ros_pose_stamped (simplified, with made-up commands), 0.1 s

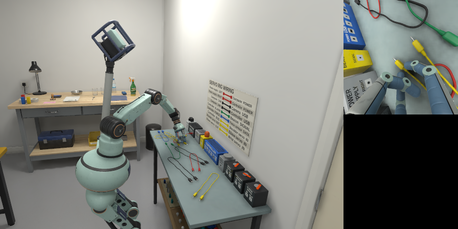R 527 267 25, 24 -54 -80, -33 73 -60, 26, tips 0 28 102, 15 9 147, -15 8 146. Base. Camera 4 -1278 795, 24 92 -32, 97 -25 3
pose: {position: {x: 0.5269, y: 0.2669, z: 0.0247}, orientation: {x: -0.199, y: 0.928, z: -0.307, w: 0.065}}
gripper: {position: 0.0257}
thumb: {thumb_x: 0.0000, thumb_y: 0.0284, thumb_z: 0.1024}
index: {index_x: 0.0147, index_y: 0.0086, index_z: 0.1466}
middle: {middle_x: -0.0149, middle_y: 0.0085, middle_z: 0.1462}
base: {forward: 0.0000, left: 0.0000, turn_left: 0.000}

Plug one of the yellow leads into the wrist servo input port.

pose: {position: {x: 0.5265, y: 0.2667, z: 0.0219}, orientation: {x: -0.199, y: 0.928, z: -0.308, w: 0.065}}
gripper: {position: 0.0260}
index: {index_x: 0.0149, index_y: 0.0089, index_z: 0.1467}
middle: {middle_x: -0.0148, middle_y: 0.0085, middle_z: 0.1462}
base: {forward: 0.0002, left: 0.0000, turn_left: 0.000}
